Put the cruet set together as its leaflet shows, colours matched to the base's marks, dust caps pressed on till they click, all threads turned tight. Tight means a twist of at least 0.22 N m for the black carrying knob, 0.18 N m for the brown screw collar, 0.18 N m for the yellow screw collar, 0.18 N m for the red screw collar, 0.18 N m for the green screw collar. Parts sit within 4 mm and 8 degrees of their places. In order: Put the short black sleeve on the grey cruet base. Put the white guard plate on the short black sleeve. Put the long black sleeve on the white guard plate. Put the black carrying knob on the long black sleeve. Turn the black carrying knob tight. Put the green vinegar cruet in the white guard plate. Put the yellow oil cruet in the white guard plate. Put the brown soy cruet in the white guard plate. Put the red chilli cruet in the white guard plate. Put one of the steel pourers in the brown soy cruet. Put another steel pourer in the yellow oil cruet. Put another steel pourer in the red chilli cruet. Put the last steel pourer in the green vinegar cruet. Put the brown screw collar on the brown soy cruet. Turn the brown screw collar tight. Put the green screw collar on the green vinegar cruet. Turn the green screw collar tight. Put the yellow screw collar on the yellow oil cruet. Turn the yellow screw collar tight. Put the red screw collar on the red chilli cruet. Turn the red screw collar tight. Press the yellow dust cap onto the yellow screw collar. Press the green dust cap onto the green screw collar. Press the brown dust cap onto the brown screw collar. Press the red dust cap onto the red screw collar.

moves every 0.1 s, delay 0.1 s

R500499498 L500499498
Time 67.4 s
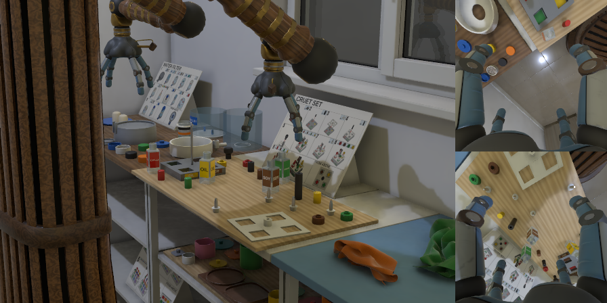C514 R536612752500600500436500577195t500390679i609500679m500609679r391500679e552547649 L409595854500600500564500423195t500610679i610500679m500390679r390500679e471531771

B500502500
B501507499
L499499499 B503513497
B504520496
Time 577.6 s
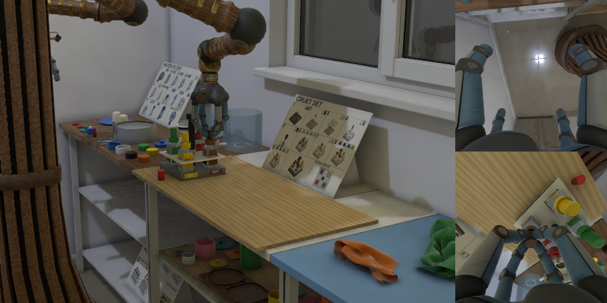C514 R486632831500600500451500587017t500482677i518500677m500518677r482500677e515534735 L308595920500600500595500468195t500610679i610500679m500390679r390500679e411532912

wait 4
Rt500509495i487500493m500487493r513500493
Rt500499500i499500500m500499500r501500500
Ri501500500m500501500r499500500
R500500499t500499500i501500500m500501500r499500500
Rt500499499i502500499m500502499r498500499
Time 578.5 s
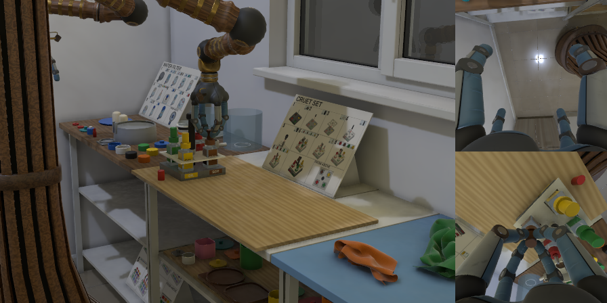C514 R486632831500600500451500587020t500480678i519500678m500520678r481499678e515534735 L308595920500600500595500468195t500610679i610500679m500390679r390500679e411532912

Rt500498499i502500499m500502499r498500499
Rt500494500i506500500m500507500r493500500
Rt500493501i506500501m500506501r494500501
Rt500495502i505500502m500505502
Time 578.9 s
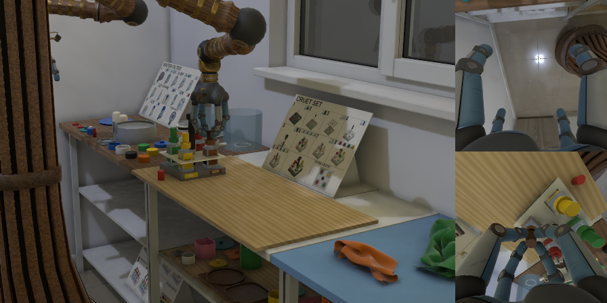C514 R486632831500600500451500587029t500476677i524500677m500524677r476499677e515534735 L308595920500600500595500468195t500610679i610500679m500390679r390500679e411532912

Ri503500501r497501501
Rt500499501i502500501
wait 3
R500497498
R500493498
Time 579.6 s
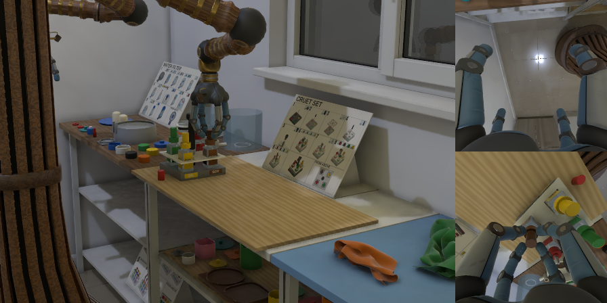C514 R486632831500600500451500587036t500472679i528500679m500528679r472500678e515534735 L308595920500600500595500468195t500610679i610500679m500390679r390500679e411532912

R499482498500501500500
R498467498500503500500
R495460497500506500500
R491462494500509500500e506486498
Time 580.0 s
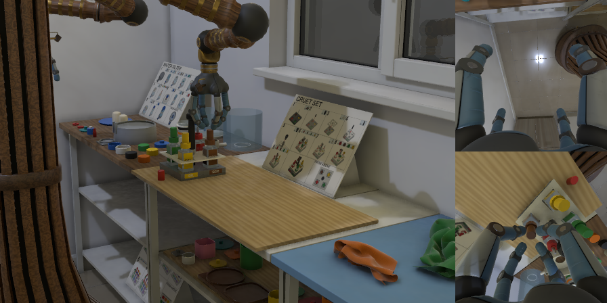C514 R486622831500600500454500589036t500472679i528500679m500528679r472500678e516531734 L308595920500600500595500468195t500610679i610500679m500390679r390500679e411532912

R484468491500510500500
R478476489500510500500
R472485485500510500500
R465493482500511501500
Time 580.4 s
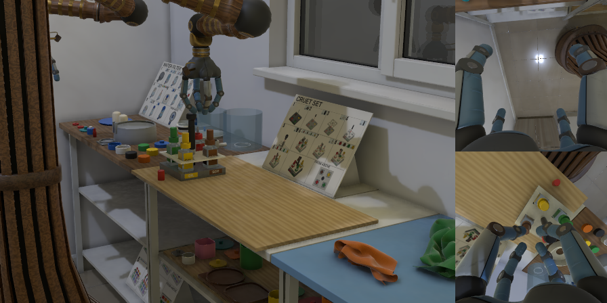C514 R479610828501600501466500594036t500472679i528500679m500528679r472500678e518527732 L308595920500600500595500468195t500610679i610500679m500390679r390500679e411532912

R460501480500512501500e494514499
R458509478499512500500
R460514480499512500500
R464519482500512501500
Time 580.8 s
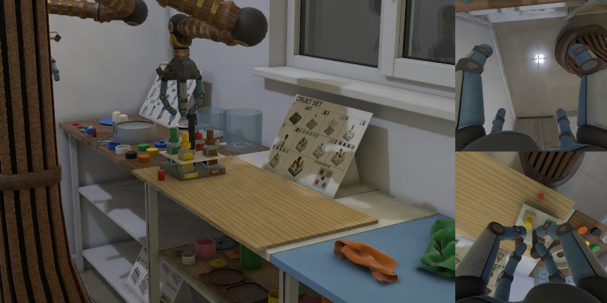C514 R463610820501600501484500599036t500472679i528500679m500528679r472500678e516533730 L308595920500600500595500468195t500610679i610500679m500390679r390500679e411532912

R470525484500512501500
R475532486500511500500e486525497
R480537489500512500500e485525496
R485541491500512500500e483527494
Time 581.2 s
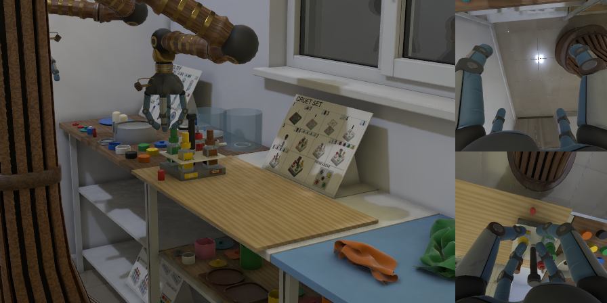C514 R449621813500600500502500600036t500472679i528500679m500528679r472500678e510545729 L308595920500600500595500468195t500610679i610500679m500390679r390500679e411532912

R490542494500512500500e483525492
R495541496500511500500e484522492
R498534498501509500500e487517494
R499523498501506500500
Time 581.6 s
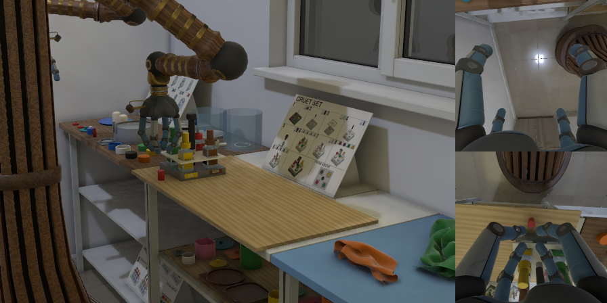C514 R444642811500600499522501598036t500472679i528500679m500528679r472500678e502556726 L308595920500600500595500468195t500610679i610500679m500390679r390500679e411532912

R500512498501503500500
R500505498
R500502499
R499500499500500500500
